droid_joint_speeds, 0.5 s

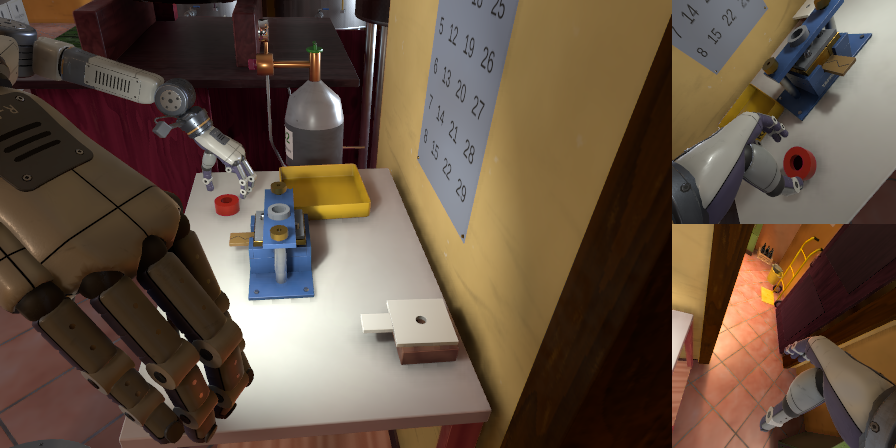R joints 97 13 -57 78 55 -106 52, 623 -36 399, 0 0 -100, 100 0 0, 96, tips 15 -12 123, 21 106 124, 4 106 125, -13 107 122, -28 104 102. L joints 90 135 -108 113 90 -39 -15, 217 612 60, -4 2 -100, -98 -18 4, 66, tips 16 -6 125, 24 -87 126, 6 -87 125, -10 -40 65, -21 -39 59. Torso joints 637. Base. Camera 785 -161 598, -30 77 -56, 92 38 3

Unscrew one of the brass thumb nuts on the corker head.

[0.00, 0.00, 0.00, 0.00, 0.00, 0.00, 0.00, 0.00, 0.000, 0.000, 0.000, 0.000, 0.000, 0.000, 0.000, 0.000, 0.000, 0.000, 0.000, 0.000, 0.000, 0.000, 0.000, 0.24, -0.50, 0.24, -0.60, 0.83, -1.18, -1.81, 0.58, 0.000, -0.017, -0.001, 0.000, 0.016, -0.001, 0.000, 0.016, -0.001, 0.000, 0.000, 0.000, 0.000, 0.000, 0.000, 0.000, 0.000, 0.000, 0.000]
